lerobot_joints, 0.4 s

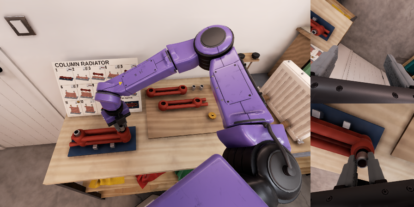R joints 112 28 57 106 83 76 45, 460 -86 137, 0 0 -100, 5 -100 0, 24. L joints 169 1 -19 86 33 -100 12, 469 372 460, 0 0 -100, 0 100 0, 94. Torso joints 835. Base. Head -33 52. Camera 114 -41 695, 52 -34 -78, -54 -84 0
{"right_j1.pos": 111.7, "right_j2.pos": 27.9, "right_j3.pos": 57.2, "right_j4.pos": 105.8, "right_j5.pos": 82.6, "right_j6.pos": 76.0, "right_j7.pos": 44.7, "right_grip.pos": 26, "left_j1.pos": 169.4, "left_j2.pos": 1.5, "left_j3.pos": -18.9, "left_j4.pos": 86.4, "left_j5.pos": 32.8, "left_j6.pos": -99.9, "left_j7.pos": 11.7, "left_grip.pos": 100, "t1.pos": 835.2, "forward.pos": 0.0, "left.pos": 0.0, "turn_left.pos": 0.0, "pan.pos": -32.9, "tilt.pos": 51.7}

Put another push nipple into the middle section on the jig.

{"right_j1.pos": 109.2, "right_j2.pos": 27.1, "right_j3.pos": 56.2, "right_j4.pos": 104.7, "right_j5.pos": 81.3, "right_j6.pos": 73.9, "right_j7.pos": 46.0, "right_grip.pos": 43, "left_j1.pos": 169.3, "left_j2.pos": 1.5, "left_j3.pos": -18.9, "left_j4.pos": 86.3, "left_j5.pos": 32.8, "left_j6.pos": -100.0, "left_j7.pos": 11.7, "left_grip.pos": 100, "t1.pos": 835.3, "forward.pos": 0.1, "left.pos": 0.0, "turn_left.pos": 0.0, "pan.pos": -32.8, "tilt.pos": 51.7}
